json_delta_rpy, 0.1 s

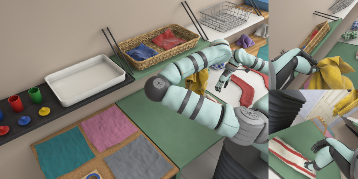R 426 -194 134, 0 0 -100, 1 100 0, 40, tips 12 13 104, 18 66 105, 3 66 105. L 423 80 400, 18 -2 -98, -98 11 -18, 0, tips 12 -31 105, 20 -40 105, 2 -40 105. Base. Camera -146 796 1028, 64 -42 -65, -58 -81 -4

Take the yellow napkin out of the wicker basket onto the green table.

{"right": {"grip": 0.50}, "left": {"position": {"x": -4.9, "y": -0.3, "z": -12.8}, "rotation": {"roll": 0.1, "pitch": 0.5, "yaw": -0.1}}}
